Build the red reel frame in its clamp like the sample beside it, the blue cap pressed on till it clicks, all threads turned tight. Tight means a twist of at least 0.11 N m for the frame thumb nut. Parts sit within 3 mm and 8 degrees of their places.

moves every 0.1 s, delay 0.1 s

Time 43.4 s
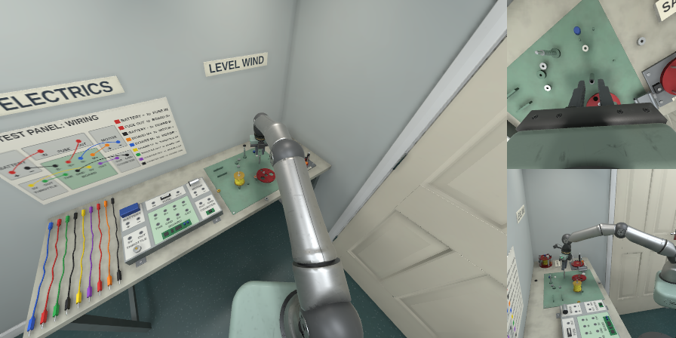C545 R514655441499599516600500508024e530576345 E502545

hold
R500506500
R500512500
R500516501
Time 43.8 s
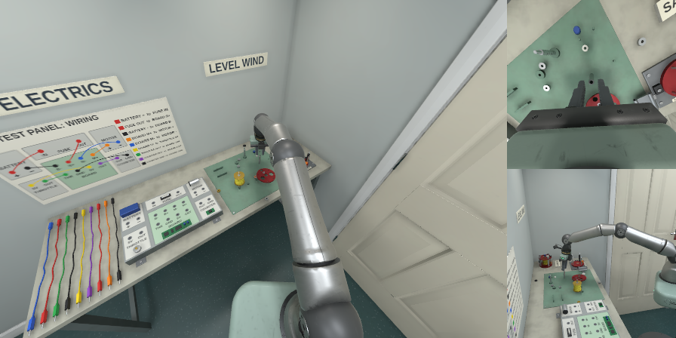C545 R514656441499599516600500509024e530576346 E502545

R500515500
R500512500
R500508500
hold
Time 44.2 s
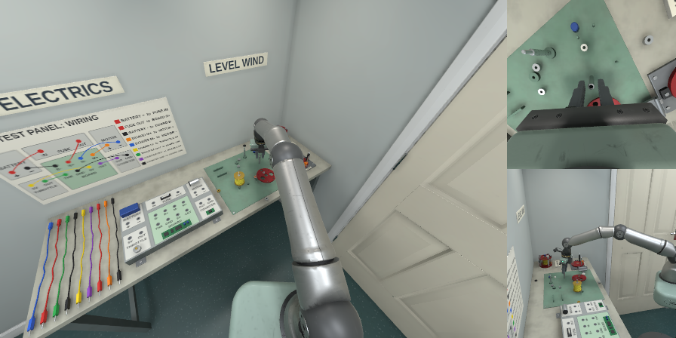C545 R514662442499599516600500509024e530579347 E502545

hold
R500500500500500500476
hold
hold
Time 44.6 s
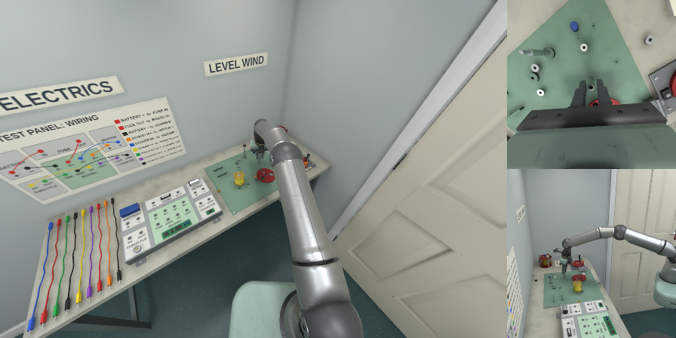C545 R514663442499599516600500509010e530580347 E502545

hold
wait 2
R500491500
R502482499
R515474497500502500500
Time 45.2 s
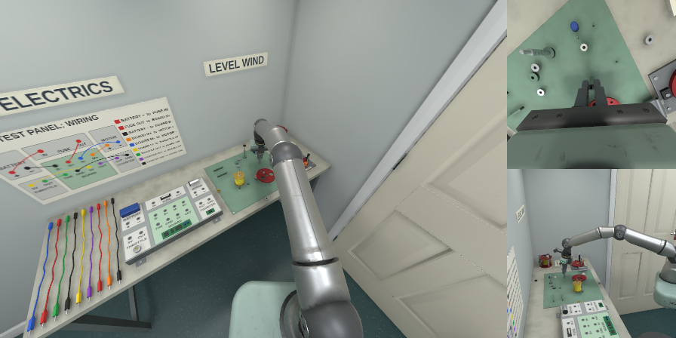C545 R514662441499599516600500509010e530579346 E502545

R530472495500503500500
R540472492500504500500
R545475491499504500500
R547477491499504500500
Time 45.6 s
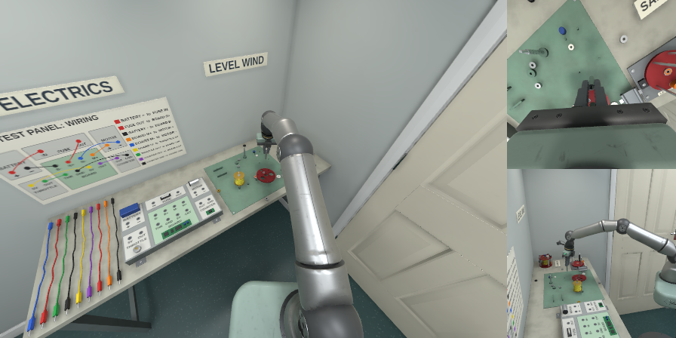C545 R526650439500599516600500505010e536569343 E502545

R547478491500504500500
R547478490500504500500
R548479490500505499500
R547482491500505499500
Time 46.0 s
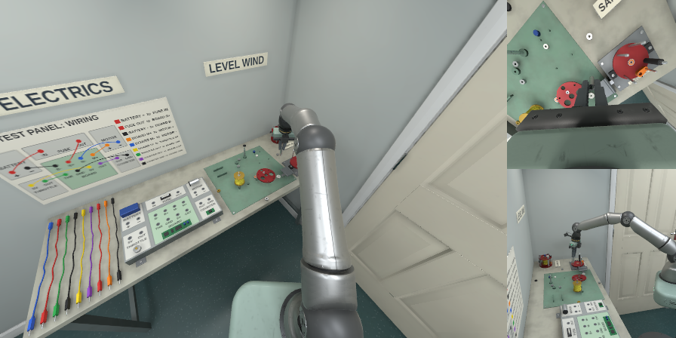C545 R547640436500599516600500499010e546560339 E502545

R545485491500504500500
R539491492500503500500
R530498494500502500500
R515505497
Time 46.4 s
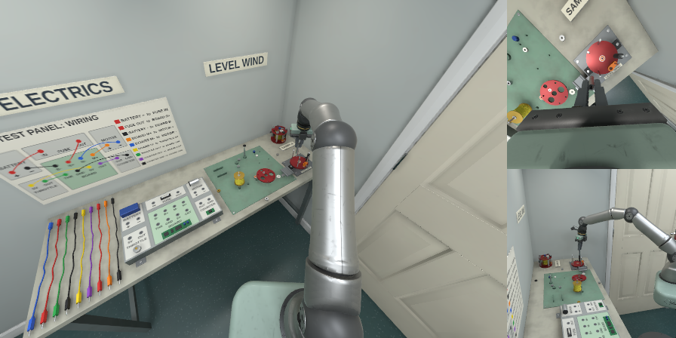C545 R567633431502599516600500492010e555555335 E502545

R505509499500501499500
R500507500
hold
hold
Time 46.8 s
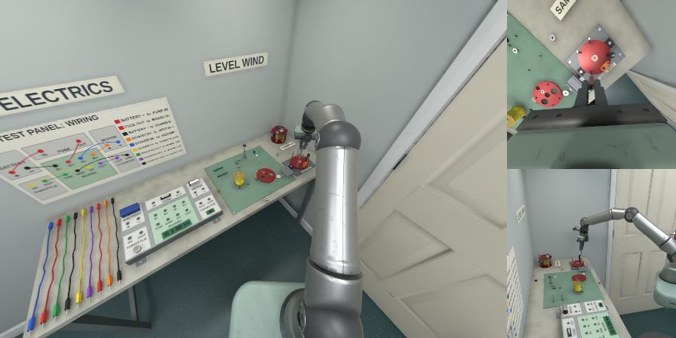C545 R570636431503599516600499491010e556556335 E502545

hold
R499504501500500501500
R499508501
R500509500499500501500
R500507500
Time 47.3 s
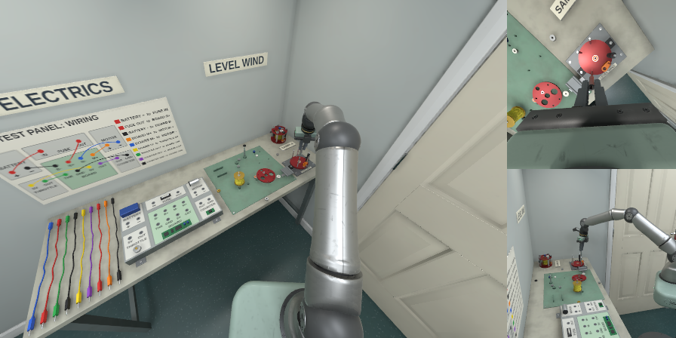C545 R570638431502599515600500491010e556557336 E502545

R500505500
R500504500
R500503500
hold
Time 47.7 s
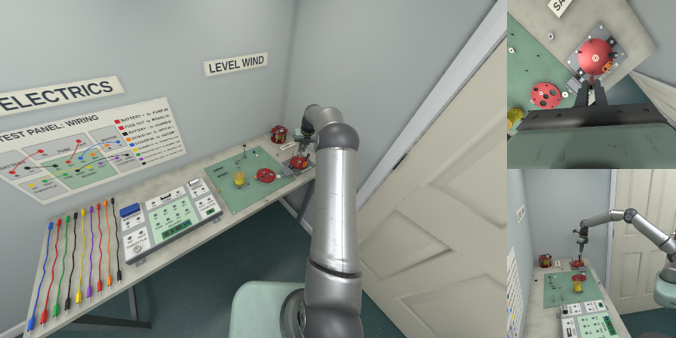C545 R570640431501599515600500491010e556558336 E502545

hold
hold
R500506500
R500514500
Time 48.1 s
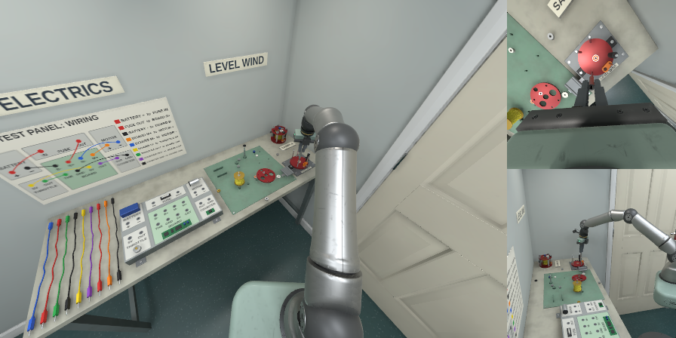C545 R570641431501599515600500491010e556558336 E502545

R500520500
R500522500
R500522500
R500521500
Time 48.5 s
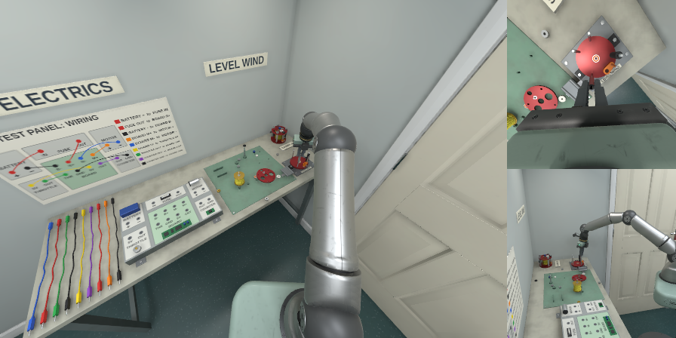C545 R570650431501599515600500491010e556560338 E502545

R500519500
R500516500
R500512500
R500508500
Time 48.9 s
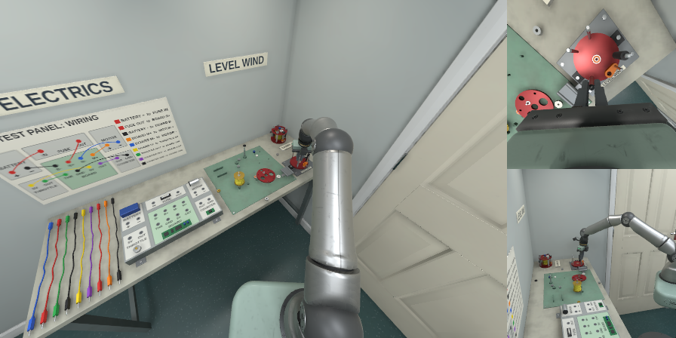C545 R570658431501599515600500491010e557564340 E502545

R500504500
hold
hold
R500501500500500500510
R500501500500500500507
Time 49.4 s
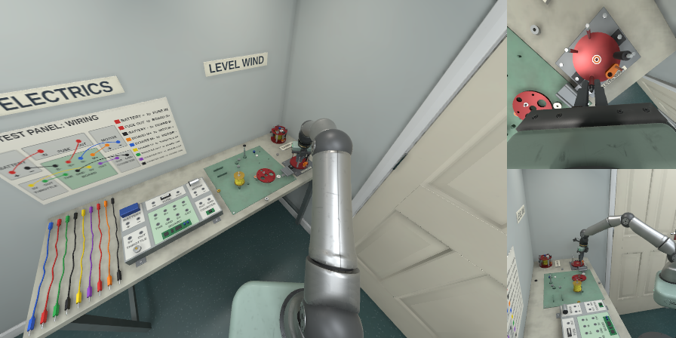C545 R570659431501599515600500491010e557564340 E502545

hold
hold
hold
hold
R500491500
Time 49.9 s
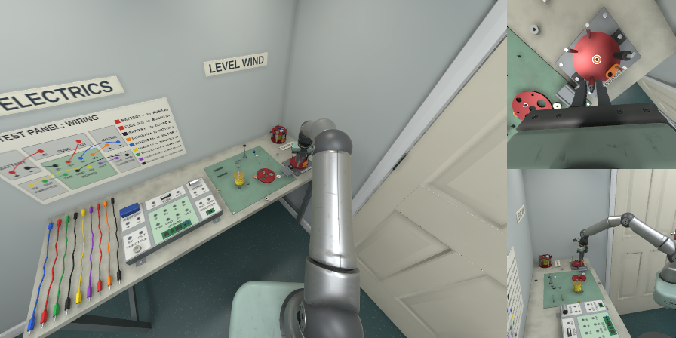C545 R570659431501599515600500491017e557565340 E502545

R499481500
R499472499501498500500
R497470498503495502500
R490481492509486505500
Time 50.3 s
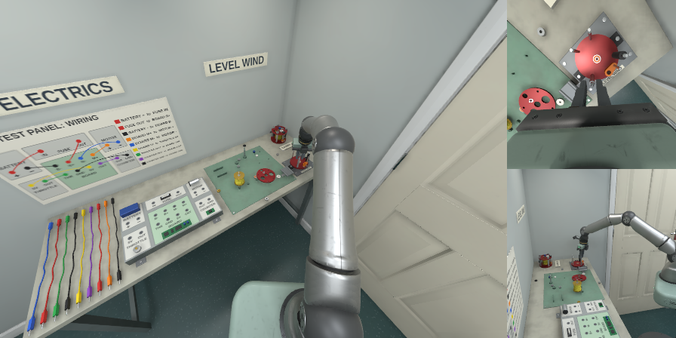C545 R570652431501599516600500492017e557561338 E502545

R482496486516477508540
R478504483521473508540
R478509482523473507535
R480517481523475505500
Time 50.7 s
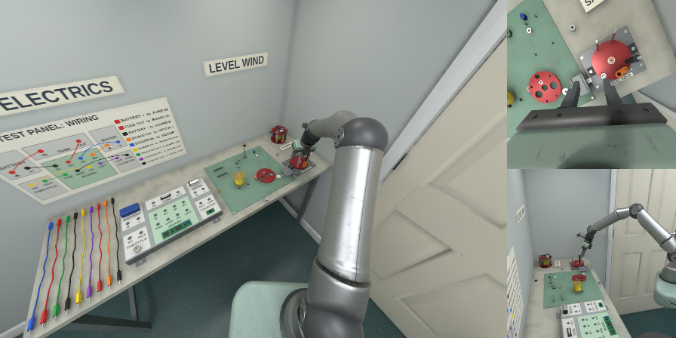C545 R562648425481591537596508528064e572548324 E502545

R484523482522478503500
R490525488516486502500
R495525495508493501500
R497522498
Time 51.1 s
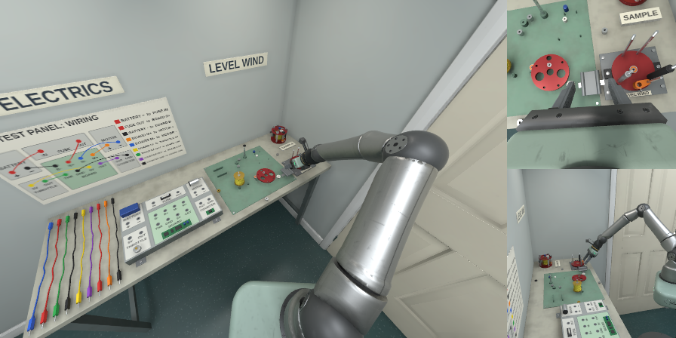C545 R556657419466578553585501553064e590553319 E502545

R499516499
R500508500
hold
hold
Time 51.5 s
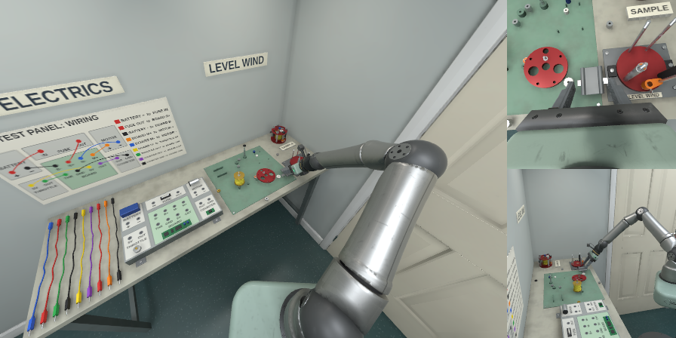C545 R555664418465577553584500555064e594559321 E502545

hold
R500506500501501500500
R499511500501501501500
R499514500
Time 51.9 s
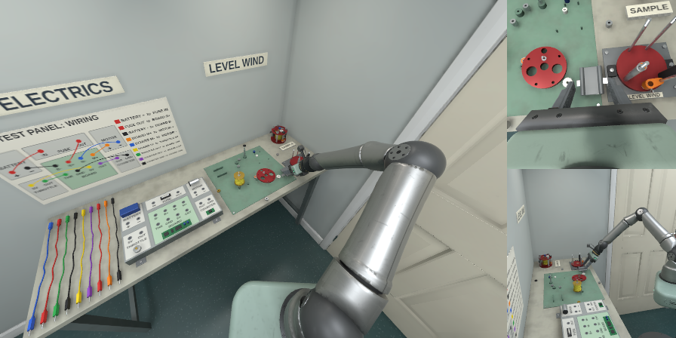C545 R555665418465576554584500554064e595560321 E502545

R500514501
R500512500
R500508500
hold
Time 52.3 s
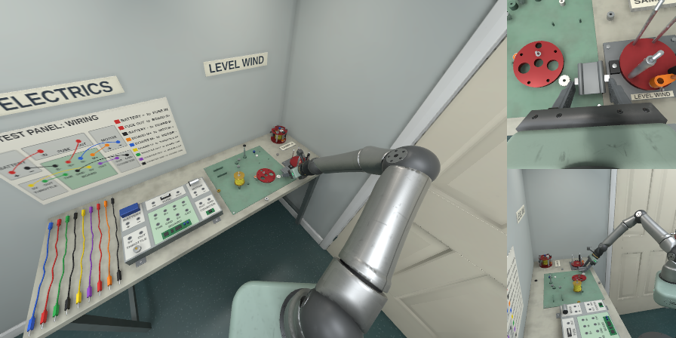C545 R555671418465576554584500554064e597564323 E502545

hold
R500500500500500500460
R500500500500500500460
R500500500500500500460
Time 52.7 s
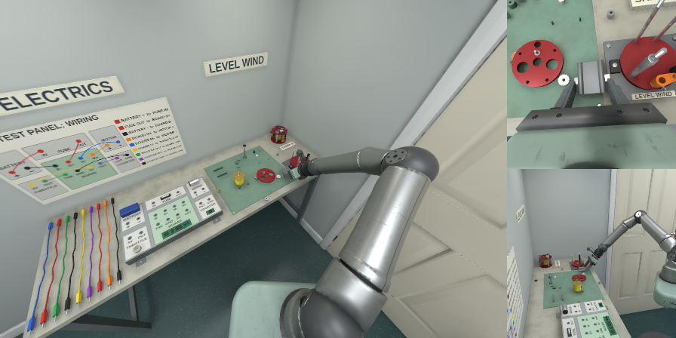C545 R555671418465576554584500554051e597565324 E502545

R500500500500500500490
R500500500500500500490
R500500500500500500490
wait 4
R500491500
R500481501500501500500
R501470503498506504500
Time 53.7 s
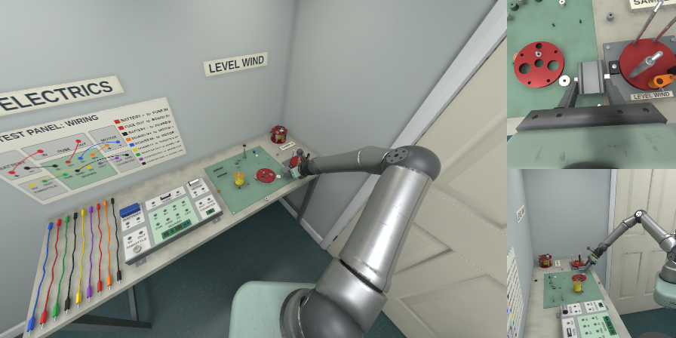C545 R555667418465576555584500554051e596562322 E502545

R502465505495512509500
R504468509492519515500
R505474513490525520500
R505480514489527522500
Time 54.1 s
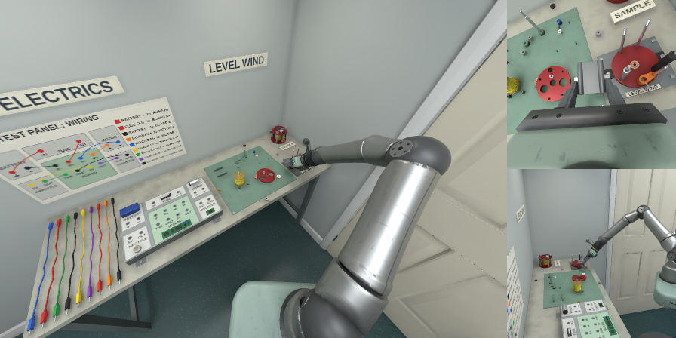C545 R557654422464575556593524527051e591554319 E502545

R505482513488527522500
R506484513488527522500
R505486514489527522500
R505487514489527522500
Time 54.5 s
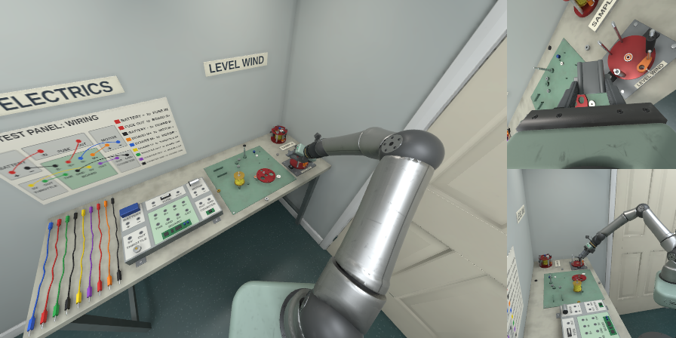C545 R559647428463573557581556482051e586552321 E502545

R506487513488527523500
R505488513488526523500
R506489513488526523500
R506490513487526523500
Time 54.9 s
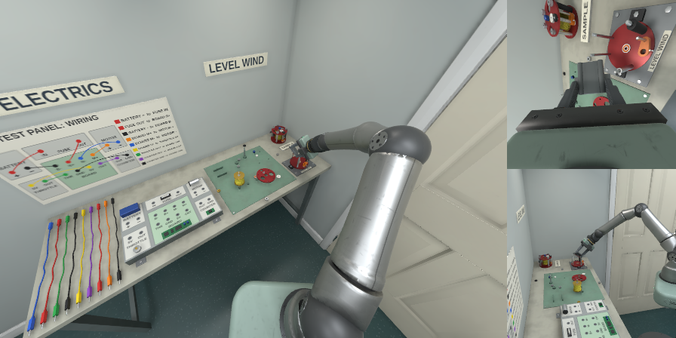C545 R561642433461571559549570448050e582551323 E502545

R506490513487526523500
R505490514488526523500
R505490514488526523500
R505491513487525524500
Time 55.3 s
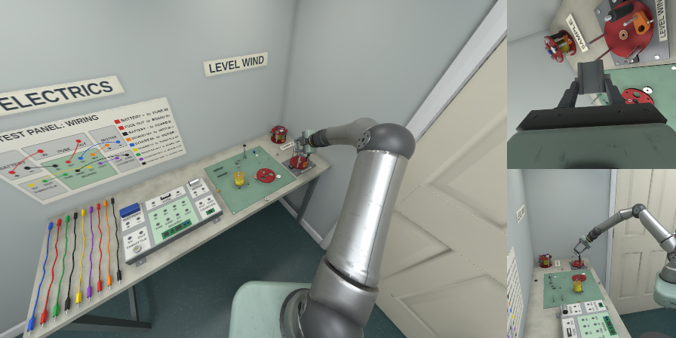C545 R564637440460569561491563423050e575552327 E502545

R506492513487525524500
R506492513487525524500
R505493513487525524500
R505494513487524524500
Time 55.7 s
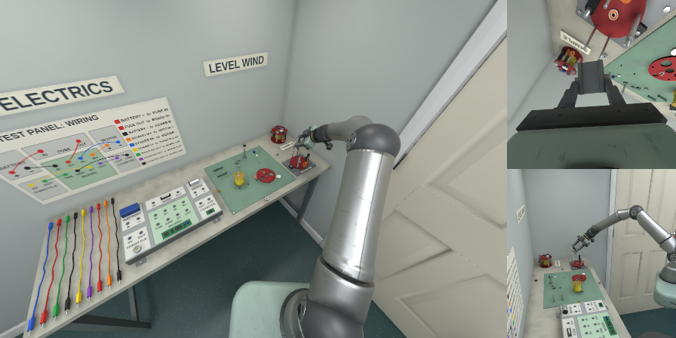C545 R566634445459567562449539424050e573554329 E502545

R505495512488522523500
R505499510490519519500
R503503508492514514500
R502507504495508508500
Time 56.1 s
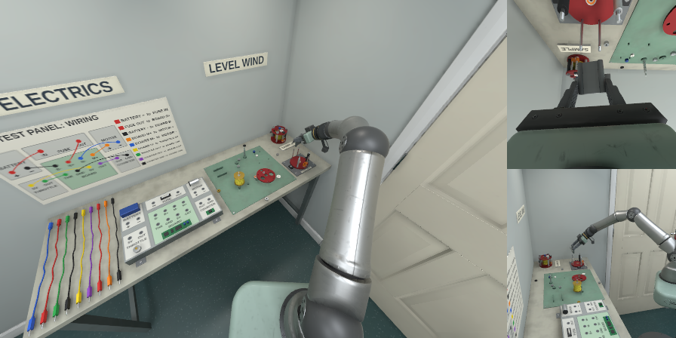C545 R568633450458565564420506441050e571558333 E502545

R501510501
R501508500
hold
hold
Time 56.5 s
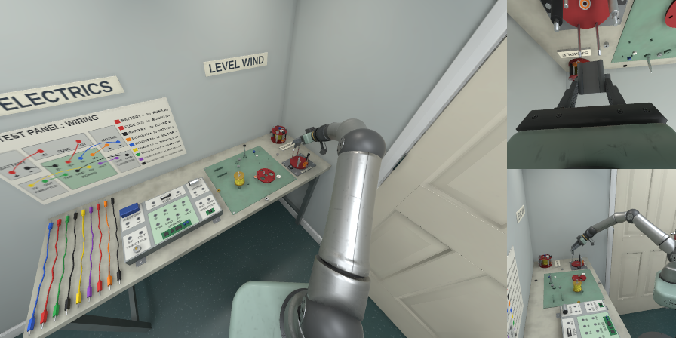C545 R568636451458564564417500444050e571560334 E502545

hold
R499500500502500502500
R499499500505501505500
R500499500505501505500
R500499500504500503500
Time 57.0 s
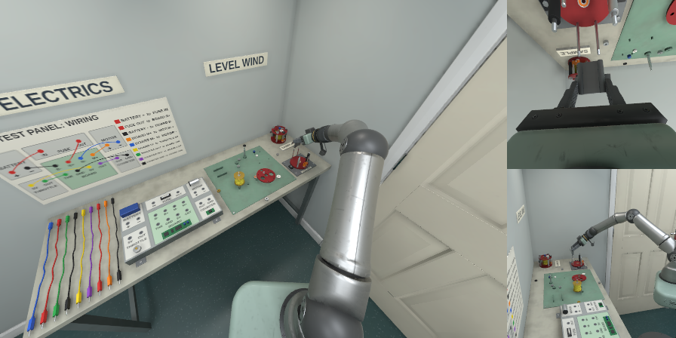C545 R568636451455560567417499445050e575560333 E502545

R499500500502500502500
hold
hold
hold
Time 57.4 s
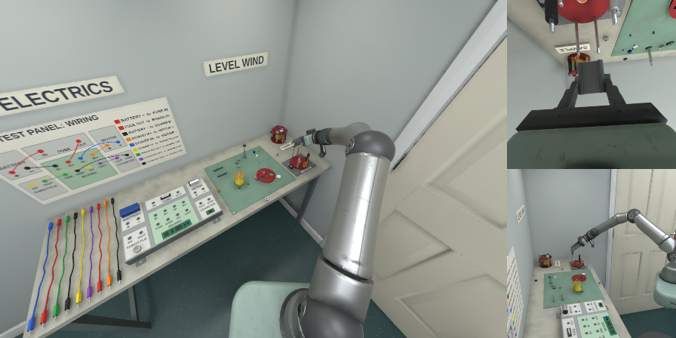C545 R568636451454557568416498445050e576561333 E502545

R500504500
R500508500
R500509501
R500507500
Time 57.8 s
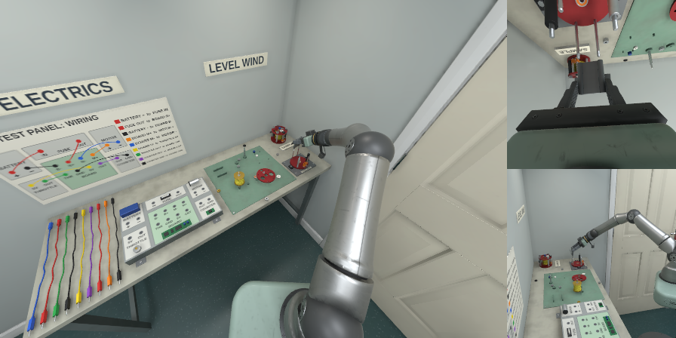C545 R568639451454557568417498445050e577562333 E502545

R500505500
R500504500
R500504500500500500500
hold
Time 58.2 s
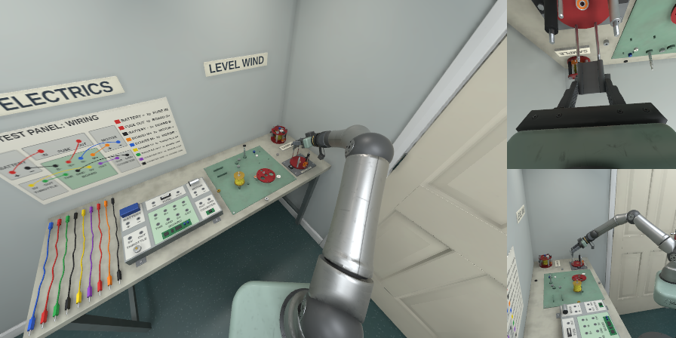C545 R568640451454556569417499445050e577563334 E502545

hold
R500499500
R500494500
R500490500
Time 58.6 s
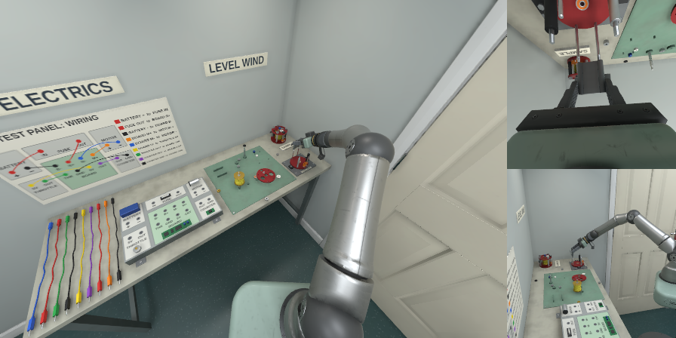C545 R568639451454557568417499445050e577562333 E502545

R500490500
R500495500
R500498500
hold
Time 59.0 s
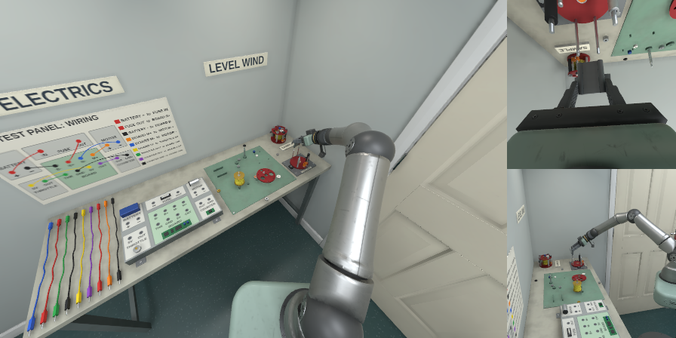C545 R568636451454557568417499445050e576561333 E502545

hold
R500504500500501500500
R501508501
R501508501499501500500
R500506500
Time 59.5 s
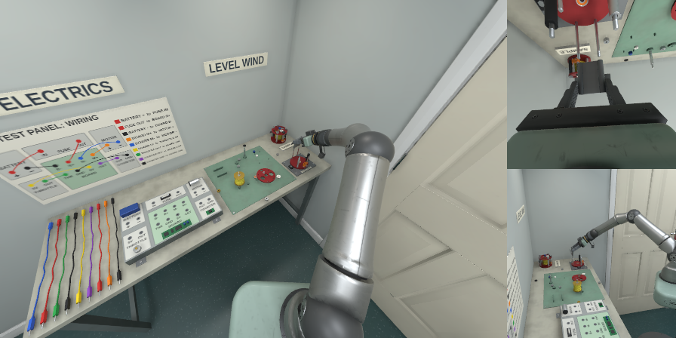C545 R568639451455557568416498446050e576562333 E502545

R499505500
R500505500
hold
hold
